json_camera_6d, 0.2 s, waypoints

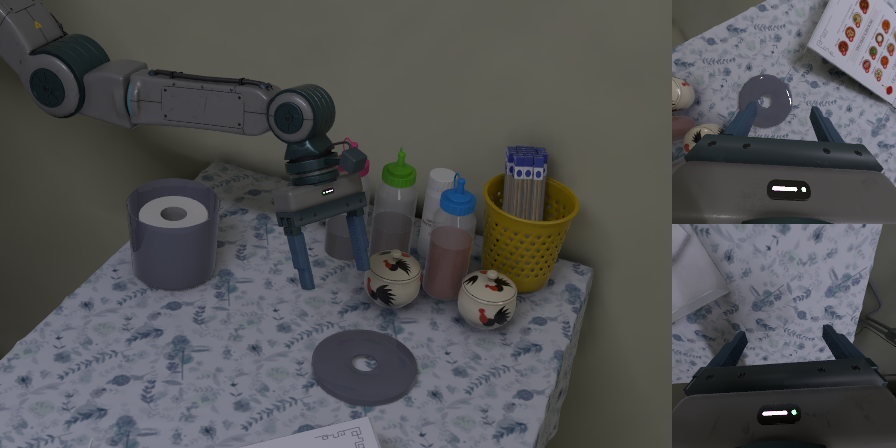R -392 348 884, -8 83 55, -38 49 -79, 110. L -1 61 1310, 20 97 16, -82 26 -51, 77. Camera 943, 8 -83 -55
{"right": {"position": [-0.392, 0.348, 0.884], "rotation": [0.923, 0.273, -0.272, -0.376, 0.488, -0.787], "gripper": 0.110}, "left": {"position": [-0.001, 0.061, 1.310], "rotation": [0.532, 0.031, -0.846, -0.822, 0.259, -0.508], "gripper": 0.077}}

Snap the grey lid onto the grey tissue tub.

{"right": {"position": [-0.395, 0.369, 0.899], "rotation": [0.923, 0.271, -0.273, -0.376, 0.488, -0.788], "gripper": 0.110}, "left": {"position": [-0.004, 0.083, 1.325], "rotation": [0.533, 0.031, -0.846, -0.822, 0.259, -0.508], "gripper": 0.077}}
